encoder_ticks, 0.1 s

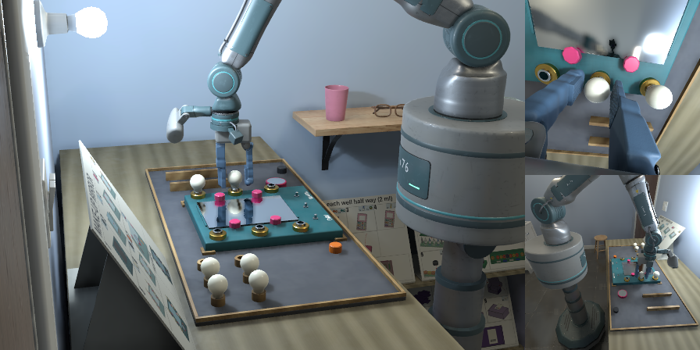R joints 19 53 100 0 26 81, 553 -185 64, 0 0 -100, 98 -19 0, 45. Torso joints 356. Base. Camera 948 1399 663, -28 -90 -34, -96 29 1
2270,2655,3188,2048,2349,2973,45,356,0,0,2048

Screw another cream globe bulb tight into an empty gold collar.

2258,2653,3195,2046,2344,2690,45,356,0,0,2048
